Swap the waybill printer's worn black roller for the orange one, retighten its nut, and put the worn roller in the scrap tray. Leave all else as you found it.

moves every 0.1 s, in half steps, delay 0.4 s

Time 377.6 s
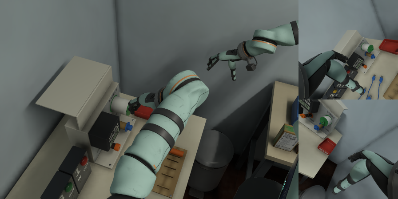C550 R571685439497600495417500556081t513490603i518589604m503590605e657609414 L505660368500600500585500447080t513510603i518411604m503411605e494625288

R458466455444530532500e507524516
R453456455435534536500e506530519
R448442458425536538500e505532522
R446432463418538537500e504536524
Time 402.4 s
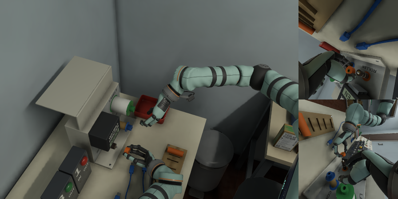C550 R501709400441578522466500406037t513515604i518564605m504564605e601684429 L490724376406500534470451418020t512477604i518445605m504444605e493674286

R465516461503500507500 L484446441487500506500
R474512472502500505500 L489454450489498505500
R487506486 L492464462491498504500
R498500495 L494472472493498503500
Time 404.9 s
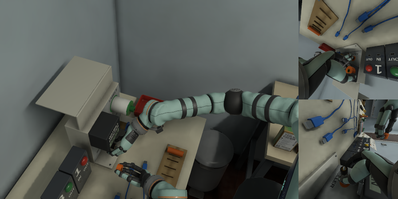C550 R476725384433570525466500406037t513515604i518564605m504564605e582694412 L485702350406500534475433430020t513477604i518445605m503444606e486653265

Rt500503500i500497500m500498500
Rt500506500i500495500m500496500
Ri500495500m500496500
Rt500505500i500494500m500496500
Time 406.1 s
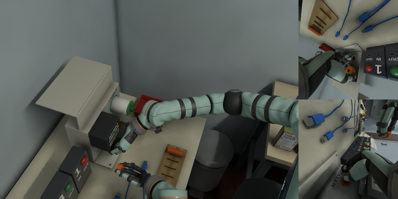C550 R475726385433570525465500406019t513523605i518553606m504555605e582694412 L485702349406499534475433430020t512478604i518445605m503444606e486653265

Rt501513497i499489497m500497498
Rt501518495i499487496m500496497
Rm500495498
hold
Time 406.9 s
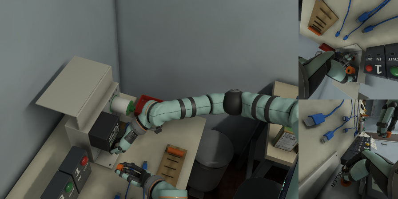C550 R475726384433570525465500406016t512524604i517551605m503552605e582694412 L485702349406499534475433430020t512478604i518445605m503444606e486653265

R556496479
R569498473t502518494i498487495m500494498
R578498474499500498500
R582502496497500493500
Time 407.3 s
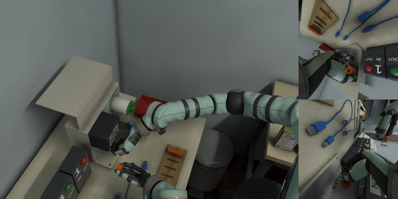C550 R481725382433570525465500406016t512524604i519551606m503553605e587695414 L485702349406500534475433430020t512478604i518445605m503444606e486653265

R580506526495498489500e563496533
R567510556493498485500e556480536 Le500492504
R551514574492500482500
R537520569492500482500 Lt501491498m501505498
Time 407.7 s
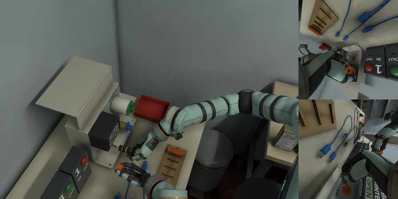C550 R498726379435572525465500406015t512524604i518551606m503552605e599699419 L485702349406499534475433430020t512478604i518445605m503444606e486653265

R527528551493500484500
R517534528497500488500
R506536508499500492500
R502528499498500495500
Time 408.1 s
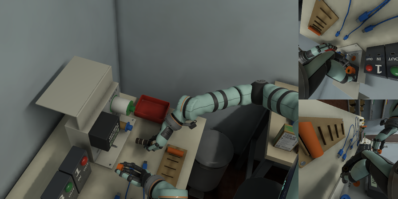C550 R510730393444580520466500406015t512524604i518551606m503552605e610694427 L485702350406499534475433430020t512478604i518445605m503444606e486652266

R502518499498500496500
R501510497
hold
hold
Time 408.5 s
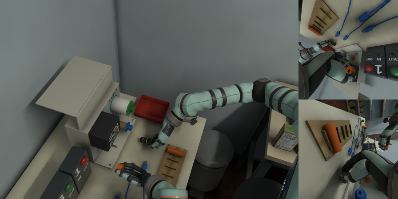C550 R512738397449584518466499406015t512524604i518551606m503552605e611694426 L485702350406500534475433430020t512478604i518445605m504444605e486652266

R500496500
Rt502514496i500490496m501497499
Rt501505499i500497499m500499500
Rt500499500i500501500m500501500
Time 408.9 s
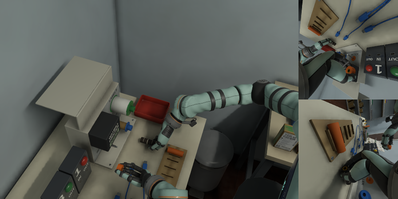C550 R512740396450585518466499406015t512524604i518551606m503552605e610695426 L485702350406499534475433430020t512478604i518445605m504444605e486652266

Rt500499500i499501500
Rt500498500i499502500m500502500
Rt500498500i500502500m500503500
Rt500495500i500507500m500506500
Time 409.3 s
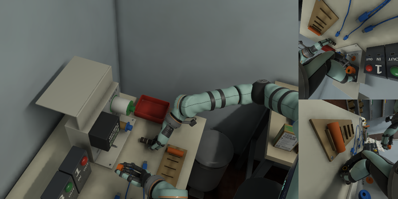C550 R512739397450585518466500406017t513523605i518552606m503553605e610695426 L485702350406499534475433430020t512478604i518445605m504444605e486652266

Rt500493499i500509499m500508500
Rt500495500
Rt500499500
R502494499
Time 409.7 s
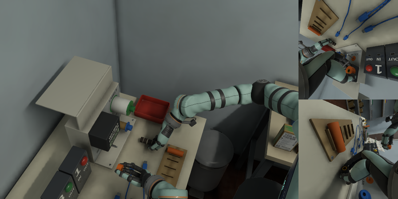C550 R512740397450585518466500406023t513520605i517555606m503556605e610695426 L485702350406499534475433430020t512478604i518445605m504444605e486652266

R504482498
R507466497
R510452493
R516444493
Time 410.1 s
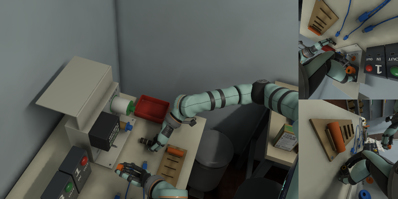C550 R512739397450585518466500406034t513516604i517562605m503562605e610695426 L485702350406499534475433430020t512478604i518445605m504444605e486652266

R538452483499500498500
R561466470498500495500
R575484466498500495500
R577500466498500495500
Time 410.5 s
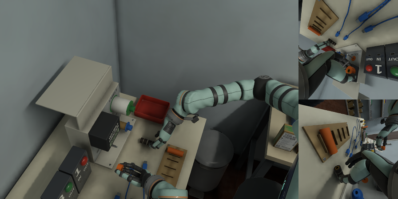C550 R514730396450585518466500406034t513517604i517563605m503562605e612690429 L485702350406499534475433430020t512478604i518445605m504444605e486652266

R568504467498500495500
R559504471
R547502477498500496500
R536500482498500496500
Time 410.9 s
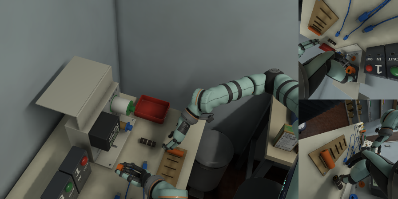C550 R529726389453587517465500406034t513517604i517563605m503562605e623687432 L485702350406499534475433430020t512478604i518445605m504444605e486652266

R522500490
hold
hold
hold
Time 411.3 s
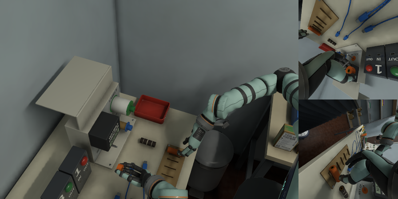C550 R540727384455588516465500406034t513517604i517563605m503562605e630686433 L485702350406499534475433430020t512478604i518445605m504444605e486652266

hold
hold
R500498496
hold
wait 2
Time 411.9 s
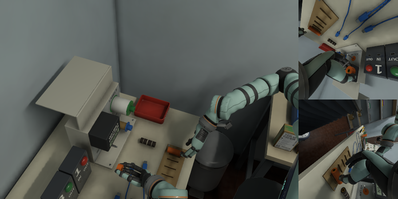C550 R541728384456588516465500406034t513517604i517563605m503562605e631685433 L485702350406499534475433430020t512478604i518445605m504444605e486652266

R495512502502498499500
R488528508502496499500e490520492
R484534509500496500500e488526488
R484534507
R486526504
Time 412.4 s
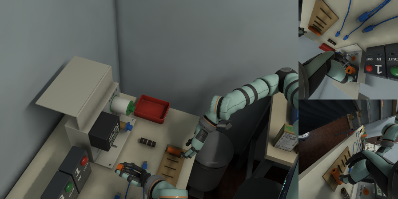C550 R541728384456588516465500406034t513517604i517563605m503562605e630686433 L485702350406499534475433430020t512478604i518445605m504444605e486652266

R492518501
R496508502
Lt502491498
hold
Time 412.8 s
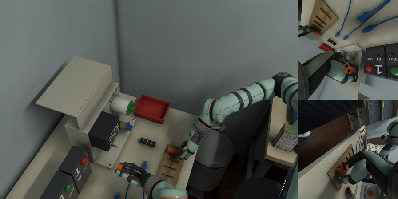C550 R537736386456588515468500405034t513517604i517563605m503562605e628691430 L485702350406500534475433430020t512478604i518445605m504444605e486652266

hold
Rt500506500i500496500m500496500
hold
Rm500496500
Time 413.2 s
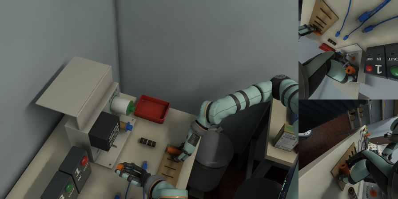C550 R536738386456588515467500405034t513517604i517563605m503562605e627692430 L485702350406499534475433430020t513478604i518445605m504444605e486652266

Rt500499500i500496500m500495500
Rt500499500
Ri501496500m500495500 Lt499491498
Ri501502500m500495500
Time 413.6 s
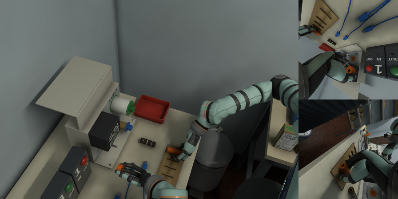C550 R536738386456588515467500405027t513520605i517559605m503559605e627692430 L485702350406499534475433430020t514478605i518445605m504445605e486652266

Rm500495500
Ri500502500m500495500
Rt500502500m500499500
Rt501508498i499496499m501499499
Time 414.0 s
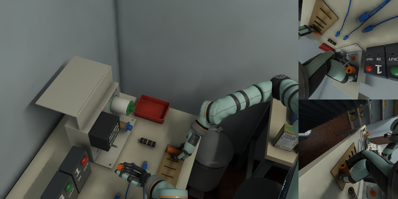C550 R536738386456588515467500405024t512519605i518557605m503554605e627692430 L485702350406499534475433430020t513478605i518445605m504445605e486652266

Rt501514497i499492498m501497498
Rt502516496i499490498m501495498
Rm500494497
Rt502514496i500492498m500492497
hold
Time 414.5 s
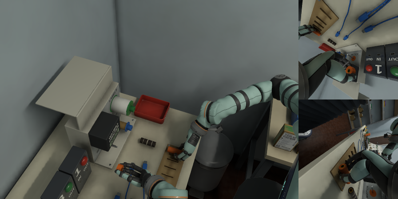C550 R536738386456588515467500405022t512521604i518558605m503552605e627692430 L485702350406499534475433430020t513478605i518445605m504444605e486652266

Rt501515496i500492498m500491497
R502496499
R502488499
R502476499t501516495m501490496
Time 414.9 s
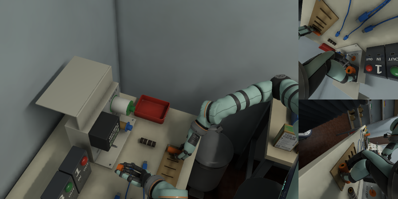C550 R536738386456588515467500405017t513524604i517554604m503552605e627692430 L485702350406499534475433430020t513478605i518445605m504444605e486652266

R498462496
R491450495
R471452489
R443468480501498502500
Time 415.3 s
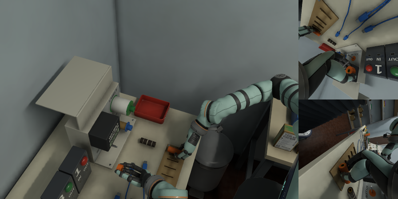C550 R536736386456588515467500405016t513524604i517554604m503551606e627690431 L485702350406500534475433430020t513478605i518445605m504444605e486652266

R420482473
R407488469
R406490468502500504500
R409490469502498504500
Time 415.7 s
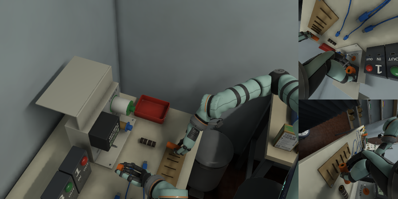C550 R531727385455588515468500405016t513524604i517553604m504551606e619688432 L485702350406499533475433430020t513478605i518445605m504444605e486652266

R418492478502498504500
R430492494
R445494505
R458498510
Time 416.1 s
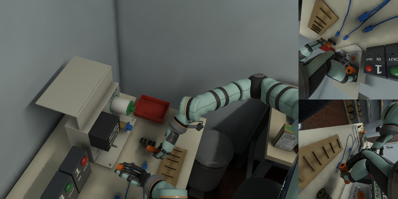C550 R510725378454588515469500405016t513524604i517553604m504551606e598690425 L485702350406500533475433430020t513478605i518445605m504444605e486652266

R474498510
R491496504t499516495i501493498
hold
hold
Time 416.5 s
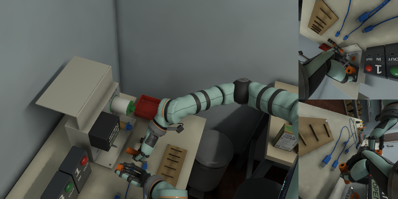C550 R495725377454587515469500405016t513524604i517553604m504551606e587688420 L485702349406500533475433430020t513478605i518445605m504444605e486652266

hold
hold
hold
R503496501
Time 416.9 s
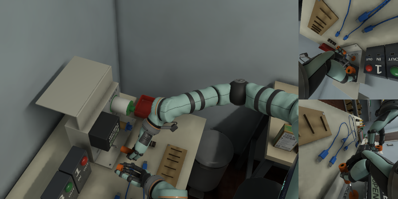C550 R493725378453587515469500405016t513524604i518553604m504551606e586688419 L485702349406499534475433430020t513478605i518445605m504444605e486652266

hold
hold
hold
R495496502499498498500
R487494506498496496500
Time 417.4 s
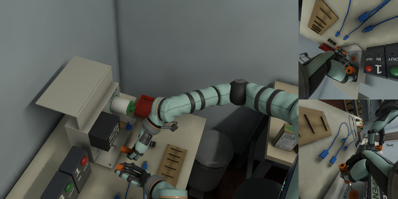C550 R493725378453587515469500405016t513524604i518553604m504551606e586688419 L485702350406499534475433430020t513478605i518445605m504444605e486652266

R486494504
R488496503
R489496505500500500500
R487496506
R485496505
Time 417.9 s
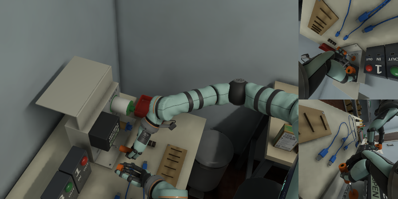C550 R491724379454588514471500404016t513524604i518553604m504551606e584687418 L485702350406499534475433430020t513478605i518445605m504444605e486652266

R483496506501500502500
R484498507507500515500
R483500506512500527500
R479500507512500532500
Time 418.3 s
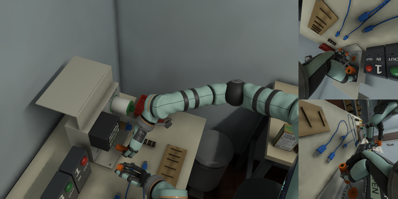C550 R487724380455588514471500404016t513524604i518553604m504551606e581686416 L485702350406499534475433430020t513478605i518445605m504444605e486652266

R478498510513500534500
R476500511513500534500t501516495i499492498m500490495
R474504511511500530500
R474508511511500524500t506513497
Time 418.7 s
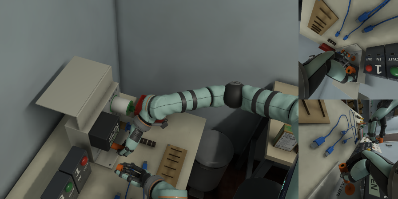C550 R482725382443580518471501404015t512524604i518553604m504551606e582690415 L485702349406500534475433430020t513478605i518445605m504444605e486652266

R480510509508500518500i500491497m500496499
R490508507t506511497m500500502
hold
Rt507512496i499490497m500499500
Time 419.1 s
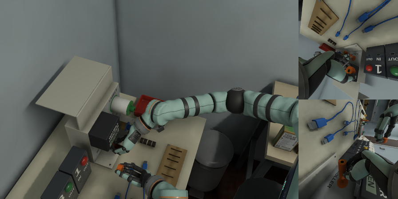C550 R476723384426563524471502404004t508531602i518552604m504544602e584695413 L485702349406499533475433430020t513478605i518445605m504444605e486652266

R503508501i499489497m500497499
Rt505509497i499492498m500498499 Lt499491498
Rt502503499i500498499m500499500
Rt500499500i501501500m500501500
